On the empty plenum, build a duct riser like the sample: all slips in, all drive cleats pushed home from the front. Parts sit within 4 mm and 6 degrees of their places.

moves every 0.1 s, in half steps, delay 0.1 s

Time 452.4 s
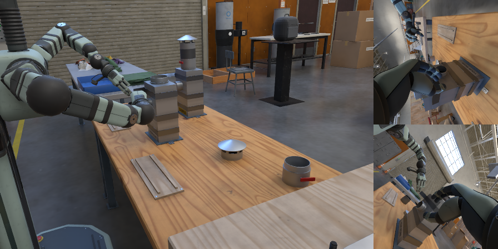C519 R454568509485562577485421560036t513515604i520564606m506564605r492534555e424531410 L432571579560576524458505591016t513475605i520447605m506446606r491466555e345503632

L541498521
L543498522
L536498518
L521498511
L510498506
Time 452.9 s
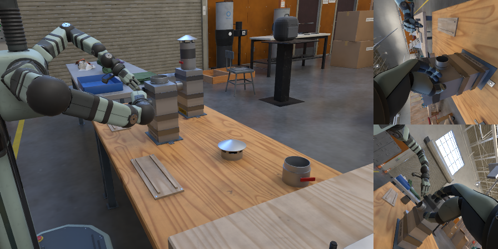C519 R454568509485562577485421560036t513515604i520564606m506564605r492534555e424531410 L443570583560576524458505591016t513475605i520447605m506446606r491466555e351503631

L505498503
hold
L499500502
hold
hold
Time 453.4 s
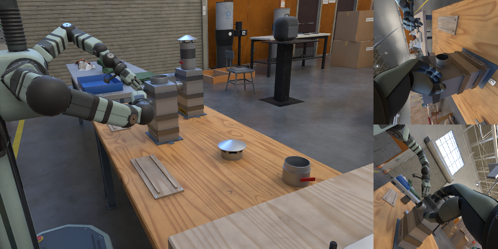C519 R454568509485562577485421560036t513515604i520564606m506564605r492534555e424531410 L445571584560576524458505591016t513475605i520447605m506446606r491466555e352503630

hold
hold
L483490494t500503500i500497500m499497500
L468486491499500502500t500506500i500493500m499494500
L461502513496494510500t500509500i500490500m500490500
L465526539491490518500t500511500i500489500m500489500
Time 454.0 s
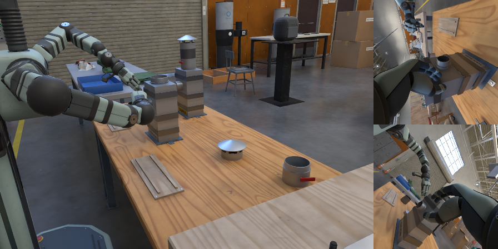C519 R454569509485562577485421560036t513515604i520564606m506564605r492534555e424531410 L441569583560577524458505591020t513477605i520444605m505444606r491466555e350503631

L477546559487488525500t500512500i500489500m500488500
L492560568487486527500t500512500i500488500m500489500
L510568570489488524500t500512500i500488500m500488500
L525572566492490521500t500511500i500489500m500490500
L532574561494490517500e553536498
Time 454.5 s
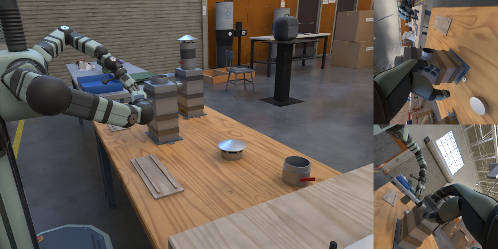C519 R454568509485562577485422560036t513515604i520564606m506564605r492534555e424531410 L437583599539590521447504585054t513494605i520427606m505427606r491466555e348507633

L536572559493492515500
L539570558494492513500
L538562553495494511500
L529550540495494508500
L519536529496496507500
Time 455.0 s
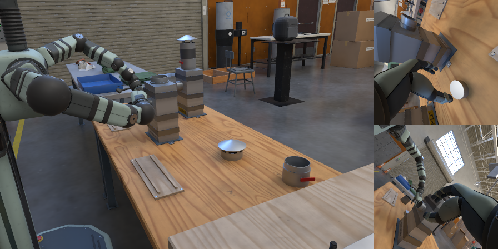C519 R454568509485562577485422560036t513515604i520564606m506564605r492534555e424531410 L447603615524596517441501580068t512501605i520420606m505421606r491466555e363517631

L510518518
L503508507502498501500
L499502502
L497498501500500500500
hold
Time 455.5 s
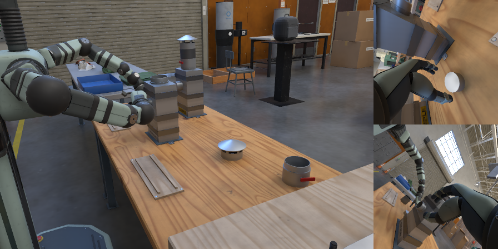C519 R454568509485562577484421560036t513515604i520564606m506564605r492534555e424531410 L450609619520597516439500579068t512501605i520420606m505421606r491466555e368522629

hold
L500514500
L500530500
L500540500498500499500
L499544502
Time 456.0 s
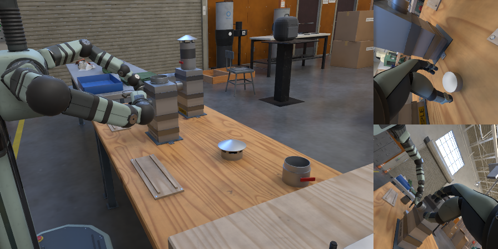C519 R454568509485562577485421560036t513515604i520564606m506564605r492534555e424531410 L450612619520597516439500579068t512501605i520420606m505421606r491466555e369524629

L497536501
L497524498t500499500i499501500m500501500
L498512499t500496500i499504500m500504500
L497504501
Lt500496500i500504500m500504500
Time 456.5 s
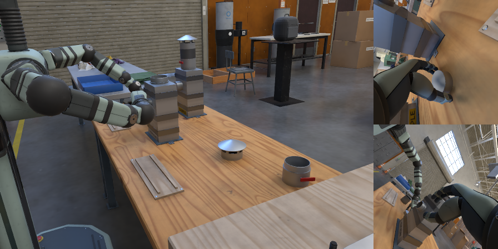C519 R454568509485562577485421560036t513515604i520564606m506564605r492534555e424531410 L450621619520597515439501579066t513500605i520421606m505422606r491466555e372529629

L498500499t500496500i500504500m500505500
Li500504500
Lt500496500i500504500m500505500
Lt500496500i500504500m500505500
L497498501i500504500m500506500
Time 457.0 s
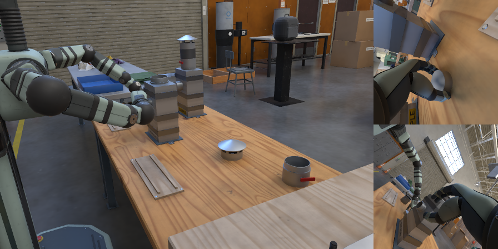C519 R454568509485562577485421560036t513515604i520564606m506564605r492534555e424531410 L450621619520597515439501579054t513495605i520428606m505428606r491466555e372530628

Lt500497500i500504500m500506500
Lt500501500i500504500m500500499
Lt500499500i501500500m500502499
Lt500491500i500502500m500505499r500500499
Lt501482498i500506499m500509498r500500497
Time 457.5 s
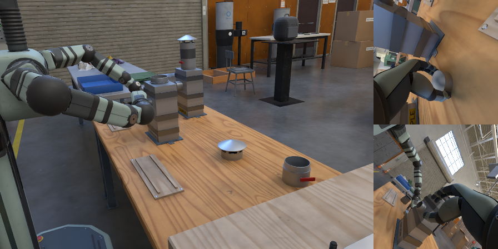C519 R454568509485562577485421560036t513515604i520564606m506564605r492534555e424531410 L450621619520597515439501579050t513495605i520431606m505432605r491466555e372530628

Lt501478497i499509499m500510498
hold
Lt501479497i499511499m500512497r500500498
Lr500500498
L498496499r500500498
L498480499r500500498
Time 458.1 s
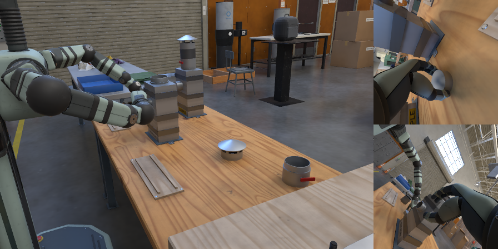C519 R454568509485562577485421560036t513515604i520564606m506564605r492534555e424531410 L450621619520597515439501579046t513491605i520432605m505433605r491466551e372530628

L497460498
L492450490507504497500r500499498e485464505
L485448479513508494500e480460506
L478460464520514491500e481462504
L473476457525518490500r500499498
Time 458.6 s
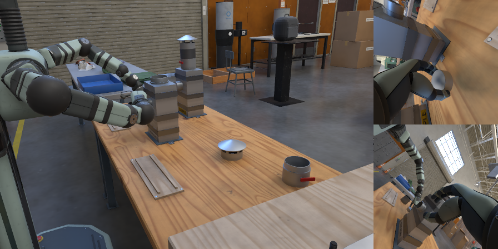C519 R454568509485562577485421560036t513515604i520564606m506564605r492534555e424531410 L448610616524595521442497582046t513492605i520432605m505433605r491465548e368522630

L474482452527520491500
L475482451528520489500
L472484451528520489500
L471484453528520489500
L472484454528520489500
